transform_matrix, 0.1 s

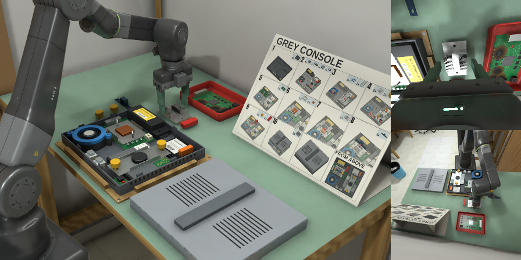R 626 50 32, 0 0 -100, 99 -14 0, 73. Base. Camera -286 -892 734, 63 58 -52, 68 -73 0
matrix: 0.136 0.991 -0.002 0.626 0.991 -0.136 -0.001 0.050 -0.002 -0.002 -1.000 0.032; gripper: 0.073
base: 0.000 0.000 0.000

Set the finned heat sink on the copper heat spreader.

matrix: 0.136 0.991 0.000 0.627 0.991 -0.136 -0.002 0.049 -0.002 0.000 -1.000 0.021
